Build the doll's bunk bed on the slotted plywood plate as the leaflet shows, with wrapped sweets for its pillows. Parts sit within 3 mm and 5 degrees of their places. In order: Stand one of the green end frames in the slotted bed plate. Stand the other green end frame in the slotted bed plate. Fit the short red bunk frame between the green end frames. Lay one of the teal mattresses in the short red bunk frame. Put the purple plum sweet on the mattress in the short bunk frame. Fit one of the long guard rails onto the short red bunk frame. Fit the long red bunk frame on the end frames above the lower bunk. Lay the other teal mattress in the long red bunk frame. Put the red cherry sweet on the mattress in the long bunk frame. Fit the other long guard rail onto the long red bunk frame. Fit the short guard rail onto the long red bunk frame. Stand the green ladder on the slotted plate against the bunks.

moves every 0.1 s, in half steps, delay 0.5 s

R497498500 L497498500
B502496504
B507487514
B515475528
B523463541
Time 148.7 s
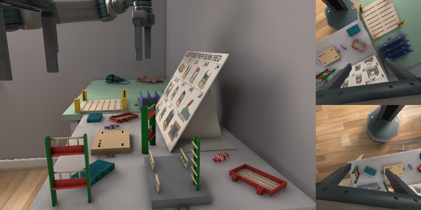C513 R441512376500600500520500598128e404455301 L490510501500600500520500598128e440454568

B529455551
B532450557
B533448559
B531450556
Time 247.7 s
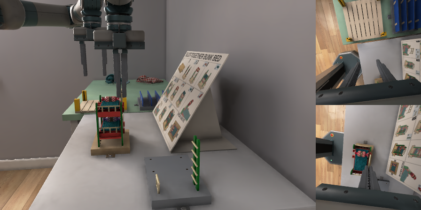C513 R479532421500600500599500513003e484466336 L444525489500600500599500513060e402462562

R499504498
hold
hold
hold
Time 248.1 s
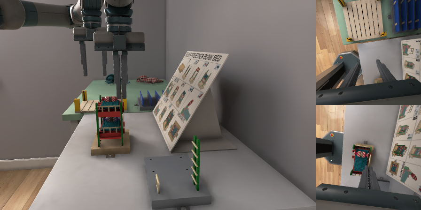C513 R479533421500600500599500513003e484467336 L444525489500600500599500513060e402462562

hold
R498502497
R498508497
R498510497
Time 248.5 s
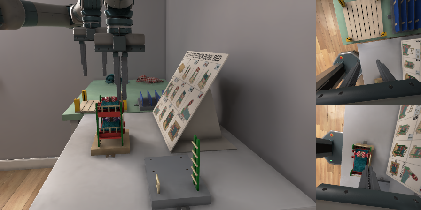C513 R479534421500600500599500513003e484467336 L444525489500600500599500513060e402462562

R497510500
R497506500
R497502500500500500511
hold
hold
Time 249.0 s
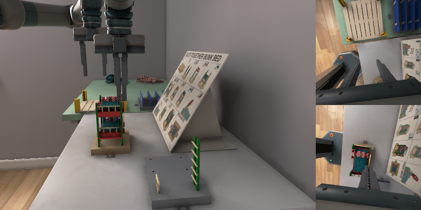C513 R479535421500600500599500513003e484468336 L444525489500600500599500513060e402462562

hold
R498496497
R498482497
R499464496
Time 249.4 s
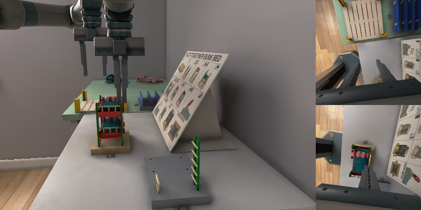C513 R479536421500600500599500513014e484469336 L444525489500600500599500513060e402462562

R502448486
R507446473
R517462451
R524484431500500500512
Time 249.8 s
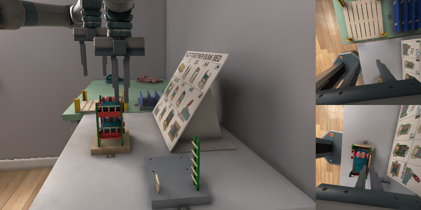C513 R479535421500600500599500513014e484468336 L444525489500600500599500513060e402462562

R535512408
R539532390
R544546380
R545550374e468526383
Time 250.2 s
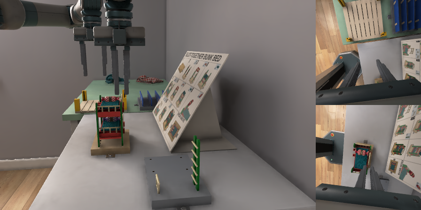C513 R481527416500600500599500513014e484464333 L444525489500600500599500513060e402462562

R545550374
R545552374
R545552374
R547552373
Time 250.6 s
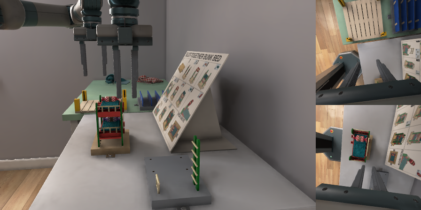C513 R486531402500600500599500513026e481467317 L444525489500600500599500513060e402462562

R547552373
R546550376
R542546386
R535540401
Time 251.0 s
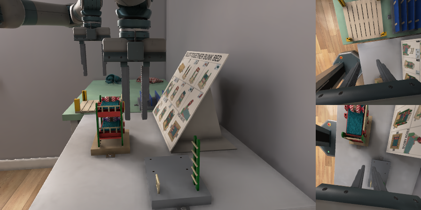C513 R495541380499600500599501513026e474471299 L444525489500600500599500513060e402461562

R527530424
R518520446
R509510469
R504506485
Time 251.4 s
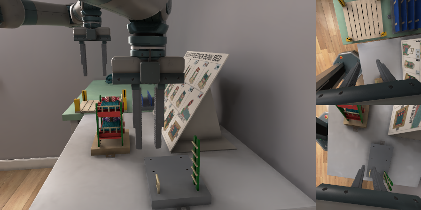C513 R501548363499600500599501513026e466475285 L444525489500600500599500513060e402461562

hold
hold
hold
R497510502
